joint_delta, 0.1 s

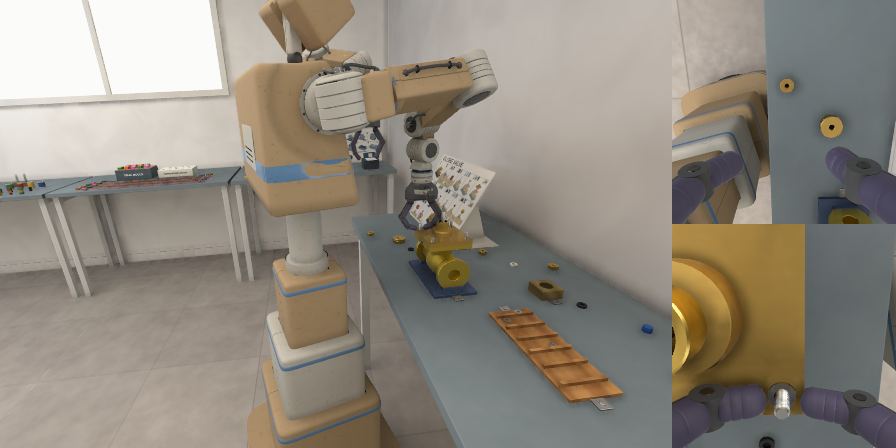R joints 99 2 -117 101 -62 4 26, 330 -87 137, 0 -1 -100, -95 31 0, 18, tips 0 -18 130, 0 17 131. L joints 131 36 -116 123 -71 27 -18, 327 251 316, 0 0 -100, 97 -23 0, 50, tips 0 33 146, 0 -33 147. Torso joints 638. Base. Camera -219 -879 504, 32 89 -34, 93 -36 -5

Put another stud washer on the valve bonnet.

R506502505506496505503501t500500500i500500500 L500500500500500500500499t500500500i500499500 B500500500
